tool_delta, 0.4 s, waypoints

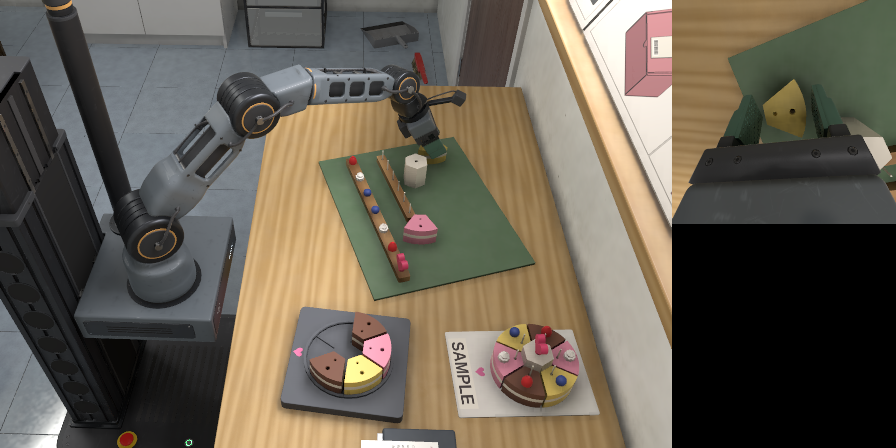R 224 948 1183, 50 87 6, 12 0 -99, 59. Base. Camera 1002, 0 72 70, 100 0 0

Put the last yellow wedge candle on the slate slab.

R500500500500500500485 B500500500
